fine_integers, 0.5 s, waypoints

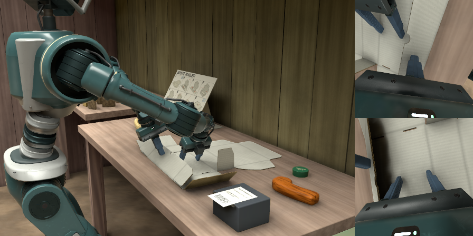R 510 -11 18, 2 52 -86, 100 -4 0, 63. L 415 47 47, 32 -18 -93, -94 4 -33, 0. Base. Camera -193 -1217 543, 46 85 -25, 88 -48 -1
50973,-1136,1814,-19563,-18838,-5457,6331,41480,4735,4746,-20365,21803,-5440,0,0,0,0

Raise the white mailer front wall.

50531,-1272,625,-19553,-18960,-5201,6361,35059,4947,6856,-19976,21175,-5193,0,-9,-9,1
